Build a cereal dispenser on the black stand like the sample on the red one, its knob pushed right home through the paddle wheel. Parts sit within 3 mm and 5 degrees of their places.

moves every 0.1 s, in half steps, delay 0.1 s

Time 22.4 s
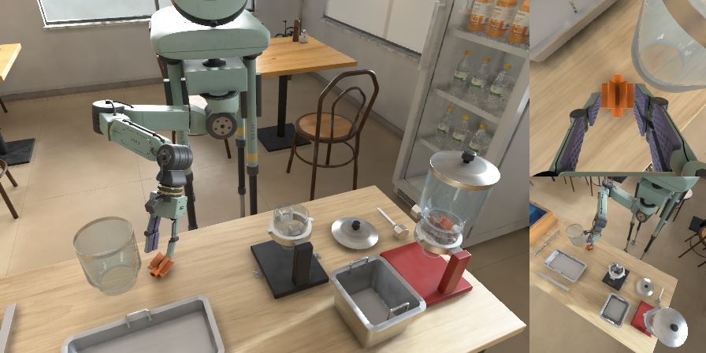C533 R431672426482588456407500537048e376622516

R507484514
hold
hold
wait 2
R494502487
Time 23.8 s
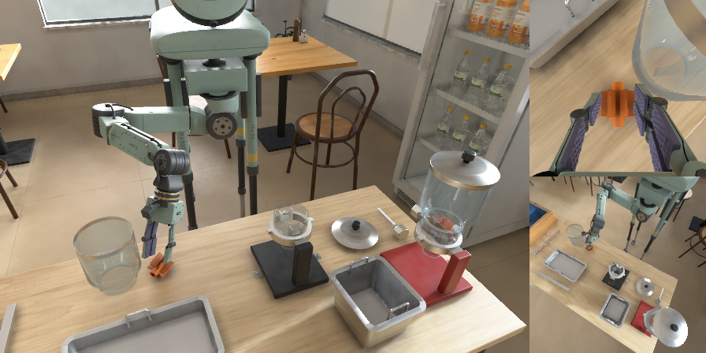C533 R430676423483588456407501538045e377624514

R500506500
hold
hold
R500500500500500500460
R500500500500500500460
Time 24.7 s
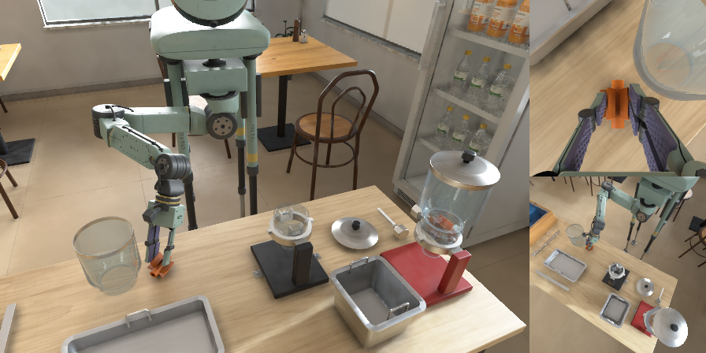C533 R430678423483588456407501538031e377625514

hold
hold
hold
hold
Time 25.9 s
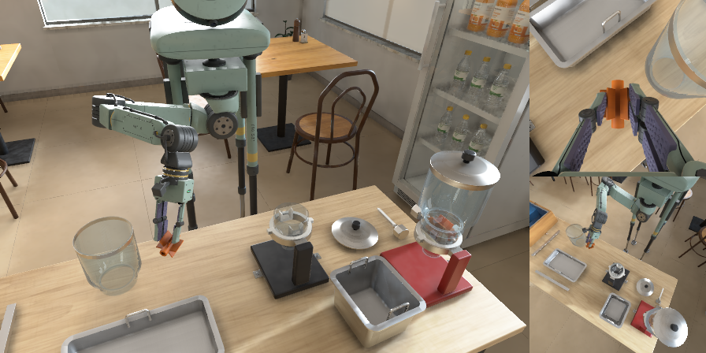C533 R441657424487588455404501528030e380614510

R586438503500476500500e533466459
R589438504500478500500e536462460
R590440506500478500500e539466458
R588442507499476498500e540470459
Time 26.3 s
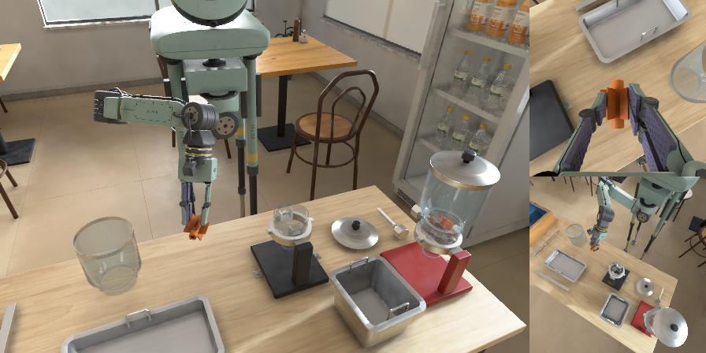C533 R459643425495588453401500511030e388606501

R587444505501476497500e542488448
R590444506502476499500e549502437
R591450504500478500500e554492443
R596454504499478498500e559478452
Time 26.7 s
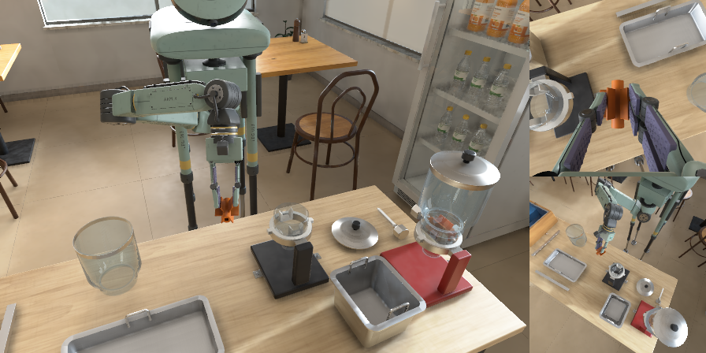C533 R479630426504589454400501493030e398603490

R600462506499476498500e561474458
R600476506499476498500e564498448
R594496505500480500500e564520441
R590510506499480498500
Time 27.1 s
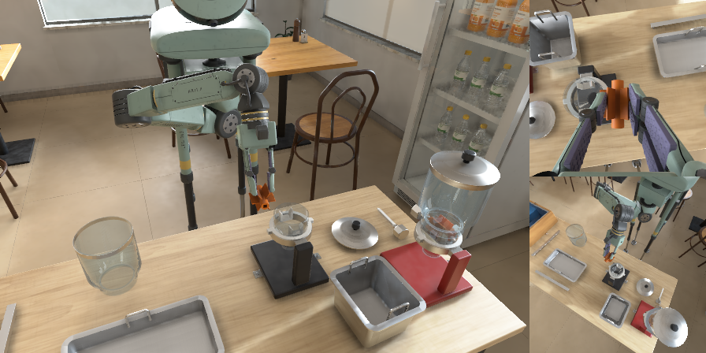C533 R500622428512588455403501476030e412599479

R567512504497486499500
R544508505499490498500
R520504501500494500500
R506502501500498500500
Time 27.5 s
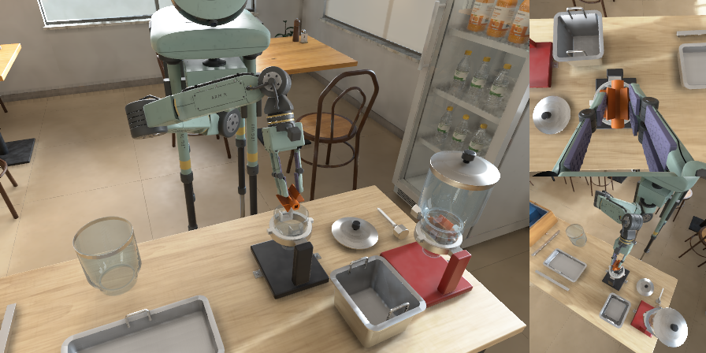C533 R516624429517588456406501465030e422602471

R500500500
hold
R499502498
R500520500
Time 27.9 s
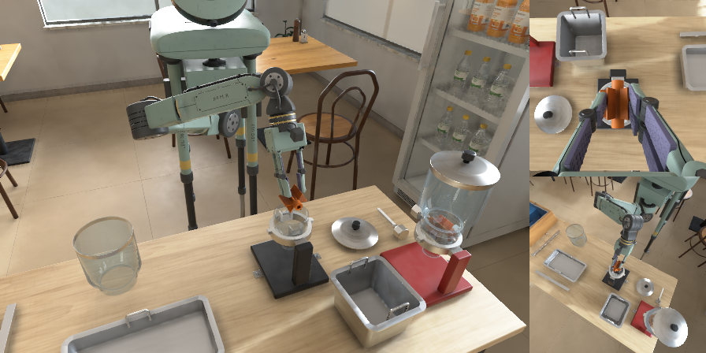C533 R517624429518588456407501464030e422602471

R498538501
R499546498e487518499
R499546498e490516499
R500542500e492518498
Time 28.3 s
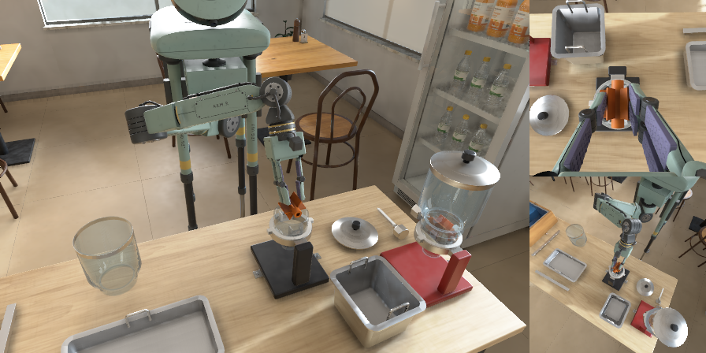C533 R516631429517588456407501464030e421605470

R498540501
R500530500
R500524500
R500520500
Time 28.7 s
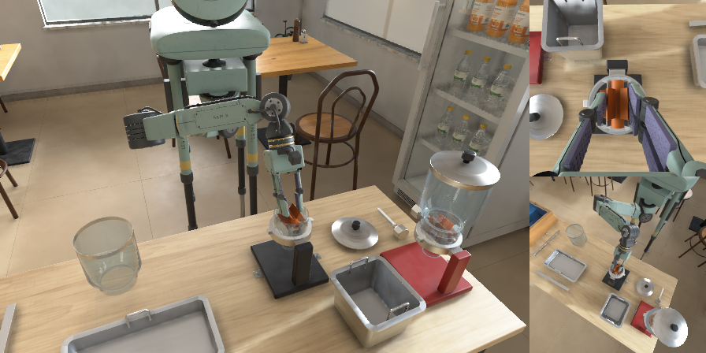C533 R516640429518588456407501464030e419609470

R498516501
R498510501
hold
hold
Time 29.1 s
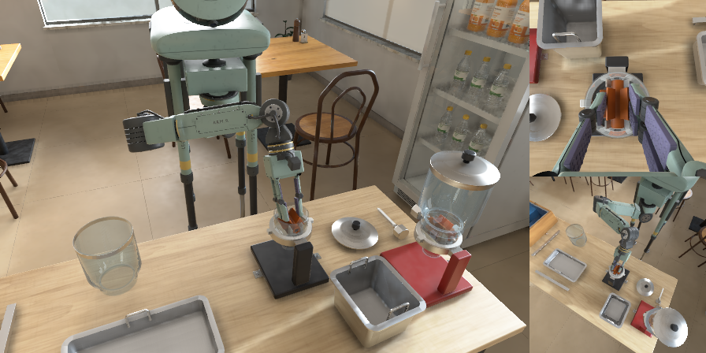C533 R516643429518588456407501465030e419611469

R500502500500500500510
R500502500500500500508
R502502499
hold
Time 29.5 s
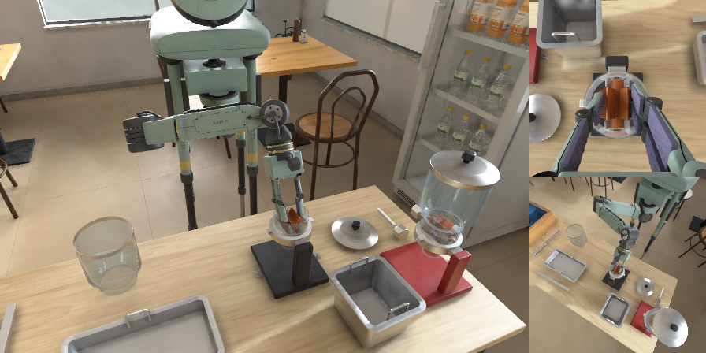C533 R516643429518588456406501465038e419611469

R500500500
hold
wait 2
R500472500500500500522
R503444501e511470505
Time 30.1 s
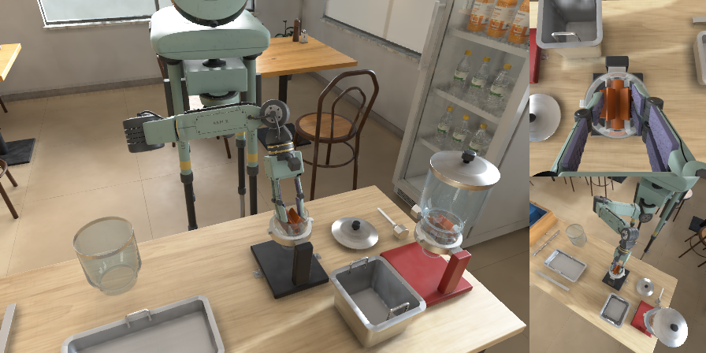C533 R516643429518588456407501465038e419611469

R509440503502504499500e517464503
R516452506504510495500
R528468510506520491500
R535482513508528487500
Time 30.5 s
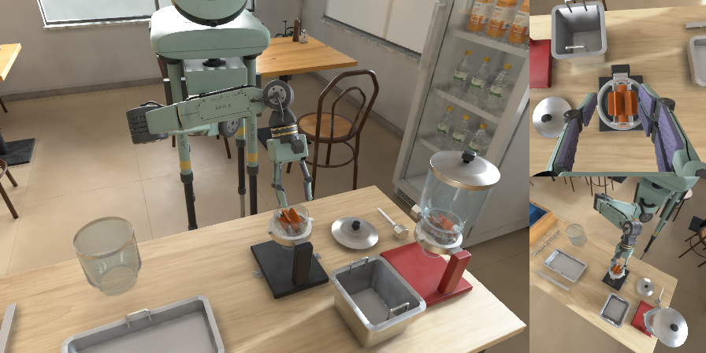C533 R519631430518589457405504470060e422605470

R540492514508532487500
R540494514510534486500e541480492
R544496516510536486500e542478494
R542498516510536486500e542488491
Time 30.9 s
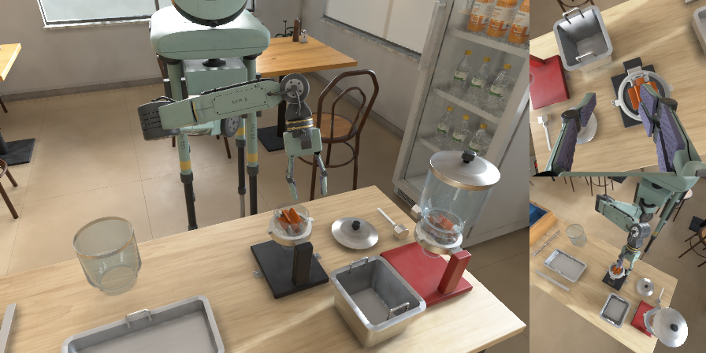C533 R528629433516590460401516495060e431601468

R542504516510534486500e546514479
R543508515510534486500e547522476
R542512516510534486500
R542512516508536487500
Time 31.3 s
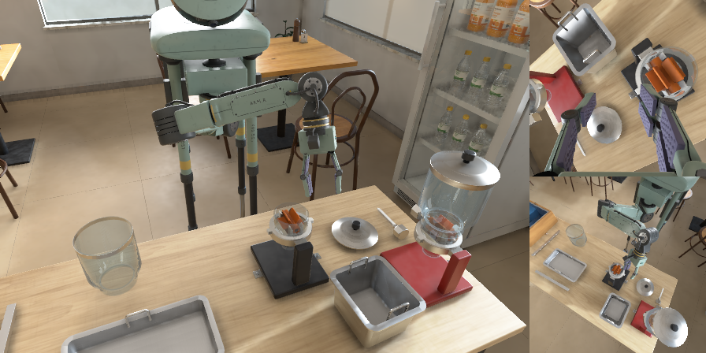C533 R537630437515592463406525524060e441602464

R539514515508536487500
R539518515508536487500
R539520515508534487500
R542520516508536487500e538498496
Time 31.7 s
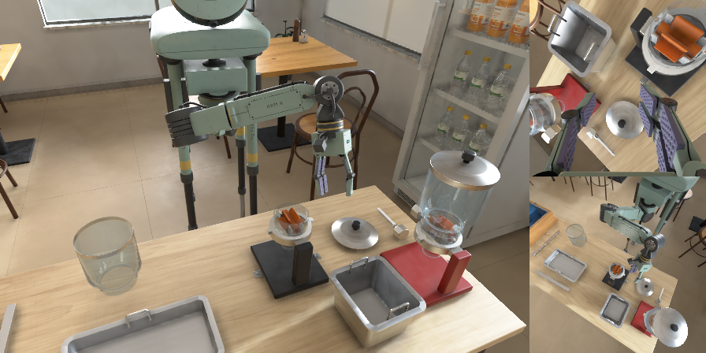C533 R546634440513593465419531550060e450602462

R538520514509536489500e537498497
R536520515509536489500e534502497
R538522514509536489500e536506496
R538522514509536489500e534506497
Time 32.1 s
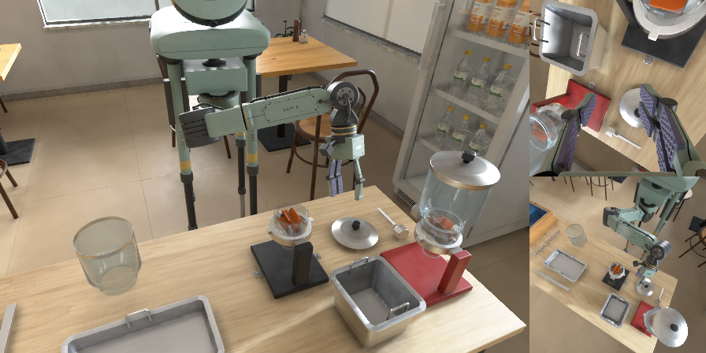C533 R555638444512594468439532573060e458602462

R536524515508536490500
R538524514508536490500
R537524512508536490500
R535524513508536490500
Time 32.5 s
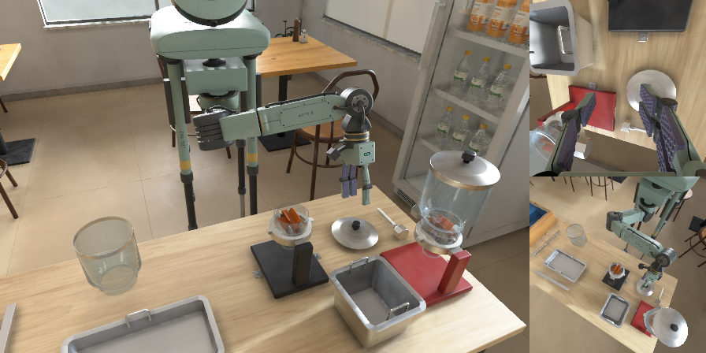C533 R563643447511595471464530588060e467604461

R536526515508536490500
R536526515508536490500e533506502
R536526515508538490500
R535524513508538490500
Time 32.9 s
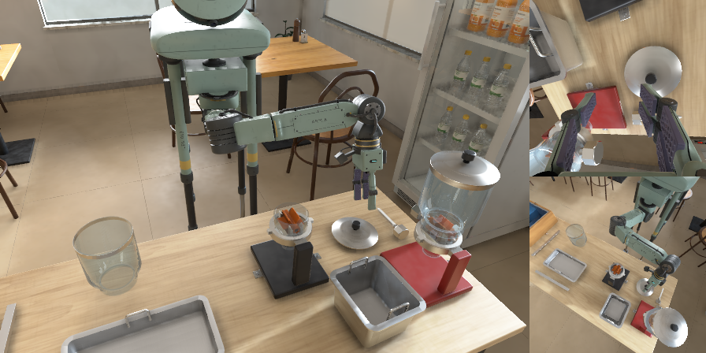C533 R571649450510596475493526596060e475606461

R535524513507536493500
R538526514507538493500
R538526514507538493500
R535526513507538493500e534506509
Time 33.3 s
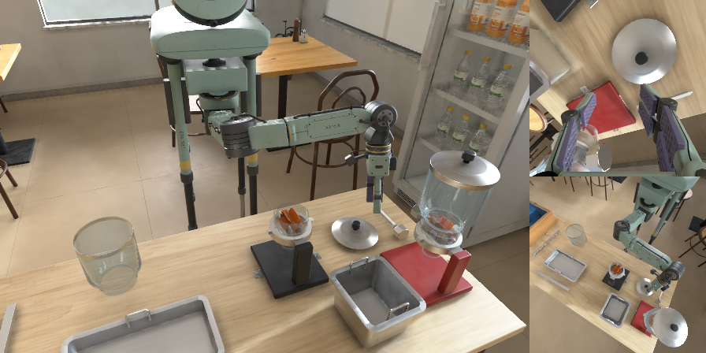C533 R579655453508597478523520595060e483609462

R535526513507538493500
R535526513507536493500
R535526513507536493500
R535528513506538494500
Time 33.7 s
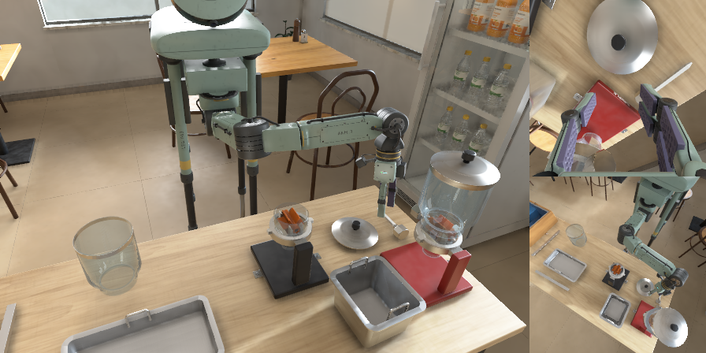C533 R586661456507598481550513586060e492611464

R533528514506538494500
R533528514506538494500
R532528512506538494500e532510512
R534528511507538496500
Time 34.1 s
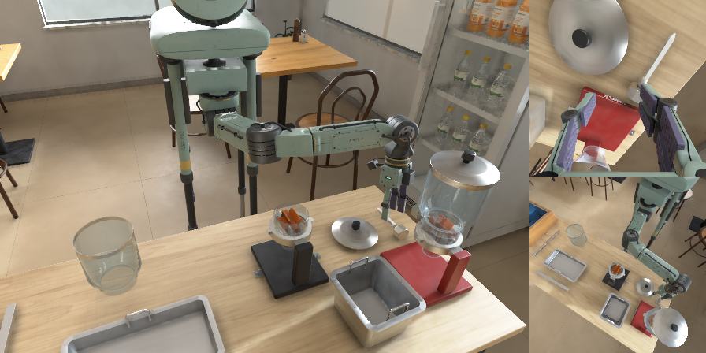C533 R594667459506599484573507568060e500616466

R534526511507536496500
R532526512505534497500
R525522510504528495500
R520518508502524496500
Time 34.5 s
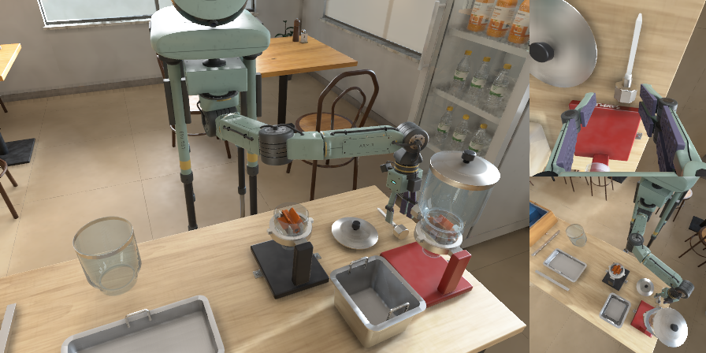C533 R601673461504599487589502545060e508619470

R513512506502516499500
R508506504502508499500
R503502501
hold
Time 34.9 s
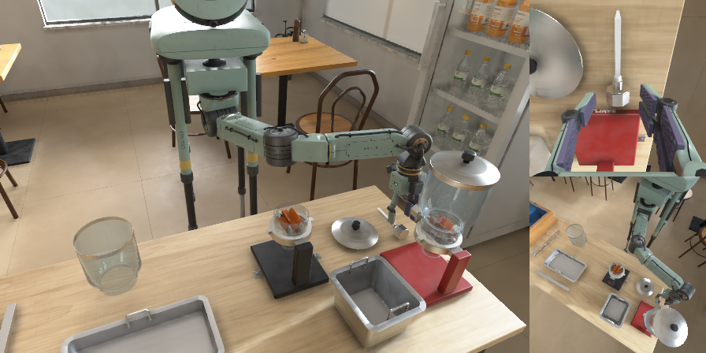C533 R604675462504599488593500535060e511621472

R500500500500500500500
hold
R502502499500500500490
R502516489
R504530481
R504536481e503510501
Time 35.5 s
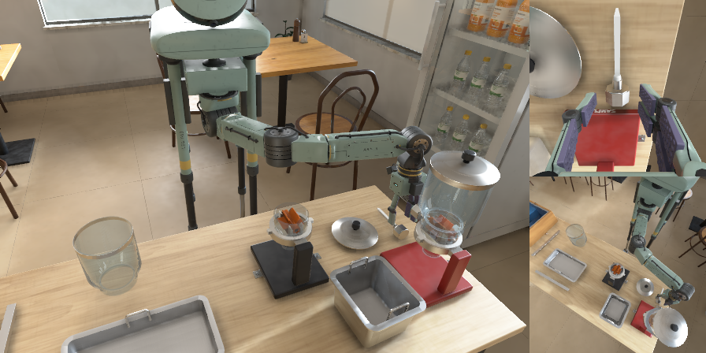C533 R604677461504599488594500535056e511622472

R502534489e502510499
R502530496
R501528497
R501518497
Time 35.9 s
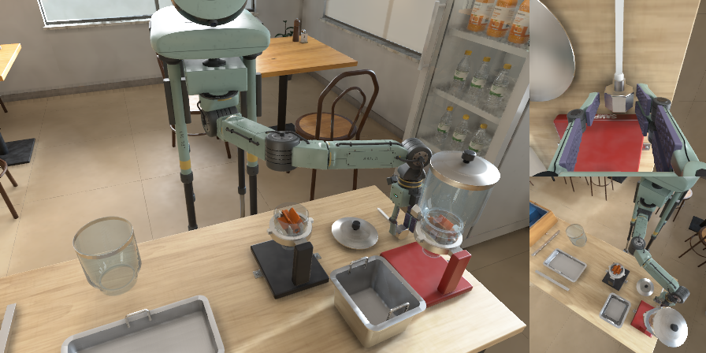C533 R605684459504599489594500535050e512625472

hold
hold
hold
R500500500500500500460
R500500500500500500460
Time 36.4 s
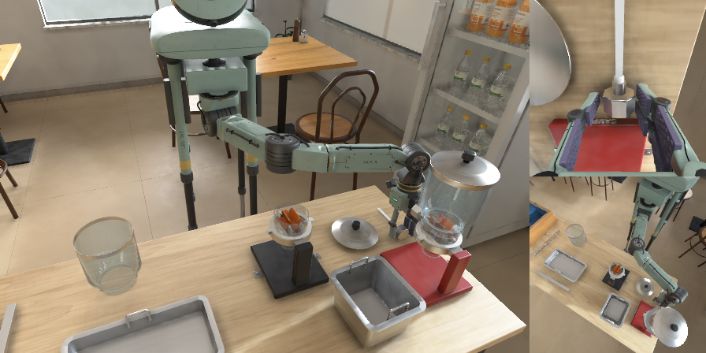C533 R605686458504599488593500535050e512627471

R500500500500500500460
R500500500500500500460
R500500500500500500460
hold
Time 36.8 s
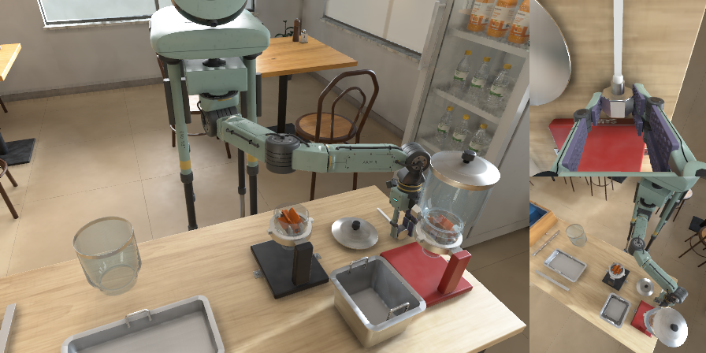C533 R605686458504599488593500535039e512627471

hold
hold
hold
hold
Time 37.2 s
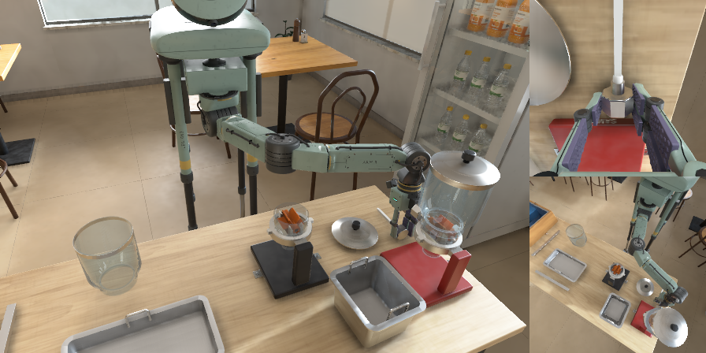C533 R605686458504599488593500535039e512627471

R500472500
R498444504500498500500
R489434509500492500500
R481444515500486500500e478466493
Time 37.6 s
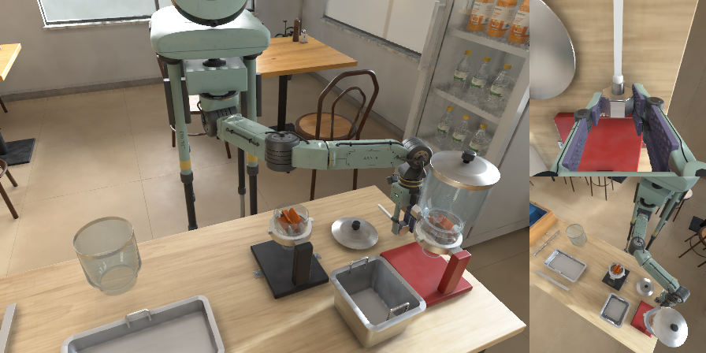C533 R605680459504599489593500536039e512624472

R475460521500476500500
R470470527501466502500
R468478531501462502500
R467478529500462500500
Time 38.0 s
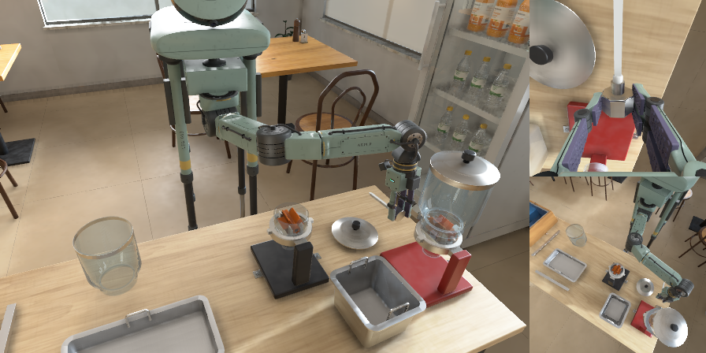C533 R599671463507599489585500552039e505619469

R465478530500462500500e463488484
R465480530501462502500e465488487
R464482529501460502500e465492487
R463482524501462502500e465494487
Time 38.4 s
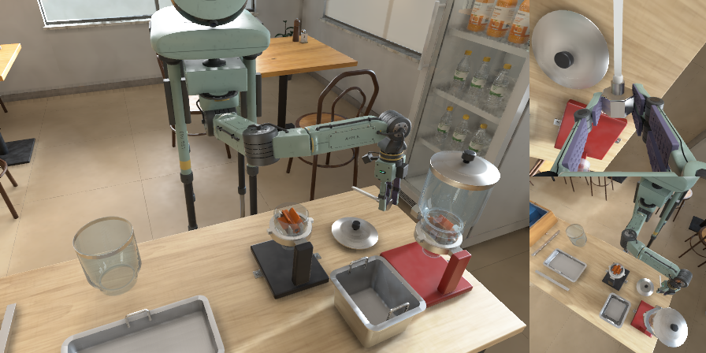C533 R591666470510599491566500575039e496616465

R460482524501462502500e465498487
R460482524501462502500e463498488
R458486520501462502500e462498489
R457484519500462500500
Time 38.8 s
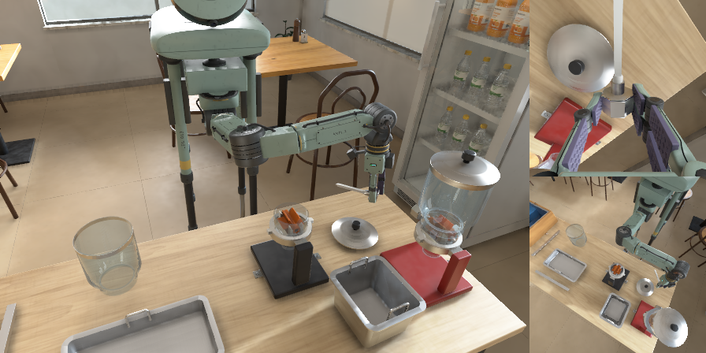C533 R583662475511599494542501591039e488615462

R456484517500462500500
R455486515501462502500
R456486512501462502500
R456486512501462502500e461504492
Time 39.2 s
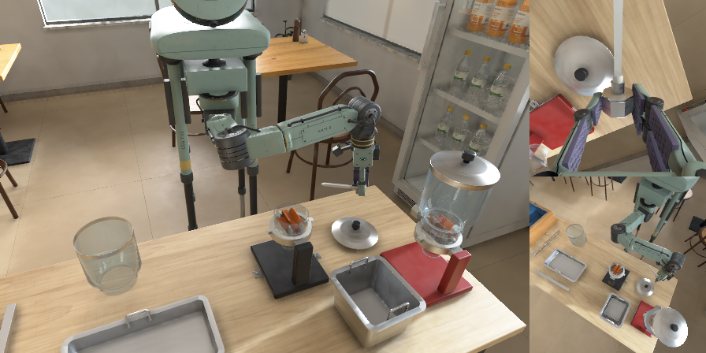C533 R573659479513599498513501599039e479616459

R454488511501462502500e462502494
R452488510501462502500e462506494
R452488510501462502500e462510494
R453488509500462500500e463510495
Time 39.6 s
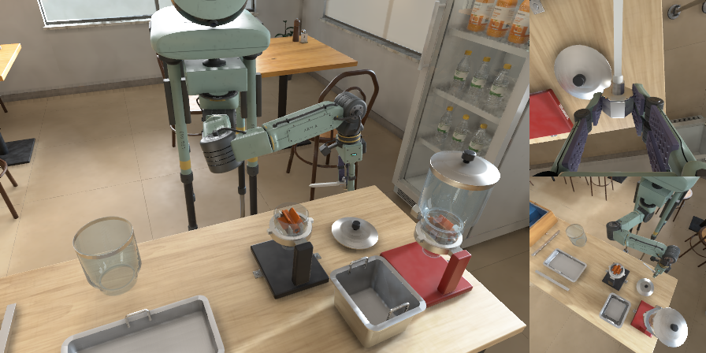C533 R563656481513599502484500599039e470617457

R452488507500462500500
R451488506501460502500
R453488505501462502500e464502500
R452490503501462502500e453482505
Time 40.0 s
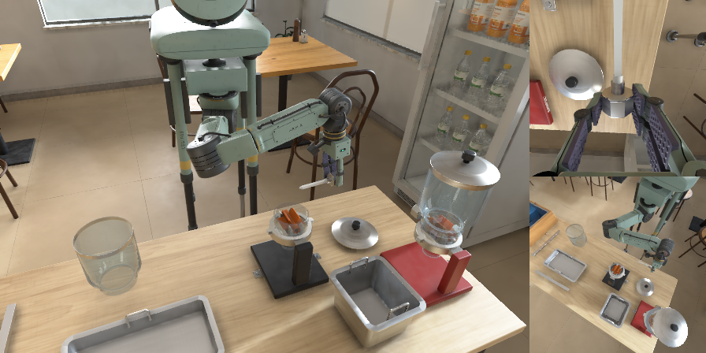C533 R552653483512599505455501589039e462620456

R452490503500462500500e454482506
R452490503500462500500e457486507
R452490500501462502500e455486508
R451492499499462503500e459492508
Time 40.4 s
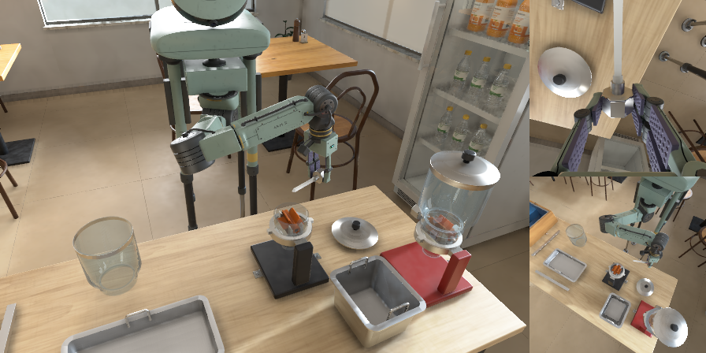C533 R541651484510599508431501572039e451617457

R451492499500462500500e453486512
R451492499500462500500e453488512
R451494494500462500500e457496511
R451496491501462502500e455488515
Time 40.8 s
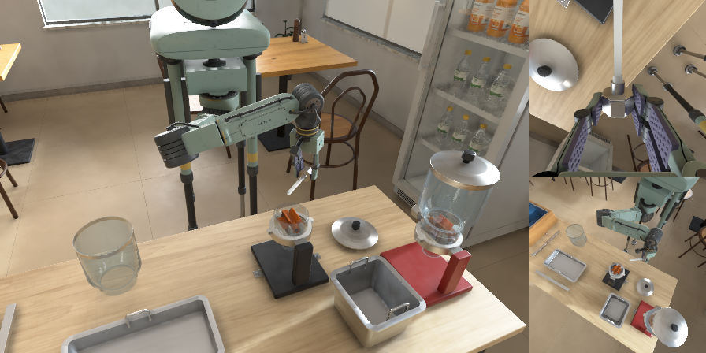C533 R530649483507599511413501549039e441615460

R452496489501462502500e457484519
R452496489498462501500e454482521
R452498486500462500500e458488520
R454500480501462502500e458488520
